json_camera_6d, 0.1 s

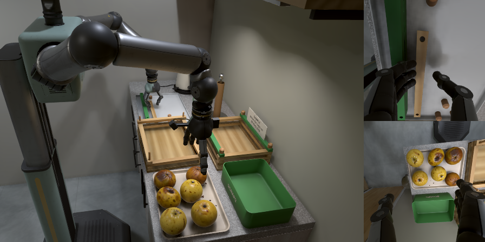R 51 108 896, -5 85 53, -21 -52 82, 126, tips 0 -75 145, 23 74 147, 0 74 147, -23 74 147. L -179 -111 1719, -2 85 53, 97 -11 21, 34, tips 0 27 145, 23 -25 146, 0 -25 147, -23 -25 146. Base. Camera 863, 5 -85 -53
{"right": {"position": [0.051, 0.108, 0.896], "rotation": [-0.976, 0.069, -0.206, -0.211, -0.524, 0.825], "gripper": 0.126, "thumb": [0.000, -0.075, 0.145], "index": [0.023, 0.074, 0.147], "middle": [0.000, 0.074, 0.147], "ring": [-0.023, 0.074, 0.147]}, "left": {"position": [-0.179, -0.111, 1.719], "rotation": [-0.239, -0.517, 0.822, 0.971, -0.114, 0.210], "gripper": 0.034, "thumb": [0.000, 0.027, 0.145], "index": [0.023, -0.025, 0.146], "middle": [0.000, -0.025, 0.147], "ring": [-0.023, -0.025, 0.146]}, "base": [0.000, 0.000, 0.000]}

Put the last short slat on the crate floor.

{"right": {"position": [0.051, 0.108, 0.896], "rotation": [-0.976, 0.069, -0.206, -0.211, -0.525, 0.825], "gripper": 0.126, "thumb": [0.000, -0.075, 0.145], "index": [0.023, 0.074, 0.147], "middle": [0.000, 0.074, 0.147], "ring": [-0.023, 0.074, 0.147]}, "left": {"position": [-0.178, -0.107, 1.722], "rotation": [-0.234, -0.515, 0.825, 0.972, -0.122, 0.199], "gripper": 0.034, "thumb": [0.000, 0.026, 0.145], "index": [0.023, -0.026, 0.146], "middle": [0.000, -0.025, 0.147], "ring": [-0.023, -0.025, 0.146]}, "base": [0.000, 0.000, 0.000]}
